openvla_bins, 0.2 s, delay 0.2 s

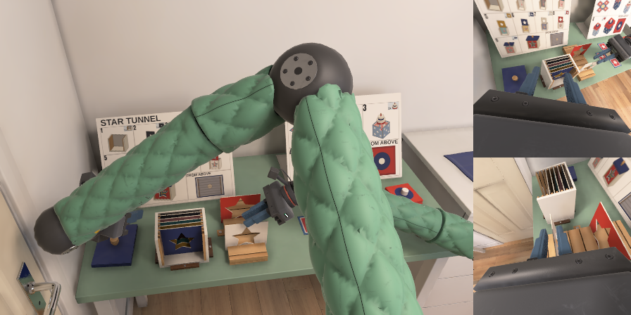R 31 168 1070, -83 50 23, -14 -60 79, 18. L -252 124 901, 31 -3 95, 93 23 -29, 48. Base. Camera 1719, 0 -79 -61

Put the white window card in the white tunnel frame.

128 128 128 128 128 128 42 128 128 128 128 128 128 111 128 128 128
